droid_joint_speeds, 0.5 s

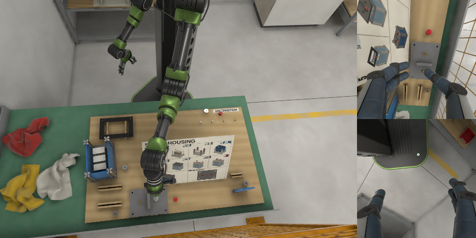R joints 1 -28 84 0 -95 -1, 129 -222 685, 0 0 -100, 100 0 0, 126, tips 0 -75 146, 12 74 147, -12 74 147. L joints 27 37 66 -13 -65 -161, 667 544 1024, 0 0 -100, 71 71 0, 29, tips 0 24 145, 12 -23 146, -12 -23 147. Torso joints 740. Base. Camera 751 654 2075, -35 -22 -91, -64 77 7

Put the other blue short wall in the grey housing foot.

[0.01, 0.01, -0.01, 0.00, 0.00, -0.01, 0.00, 0.000, 0.000, 0.000, 0.000, 0.000, 0.000, 0.000, 0.000, 0.000, 0.00, 0.01, -0.01, -0.01, 0.00, 0.01, 0.77, 0.000, 0.000, 0.000, 0.000, 0.000, 0.000, 0.000, 0.000, 0.000, 0.000, -0.208, 0.208, 0.007]
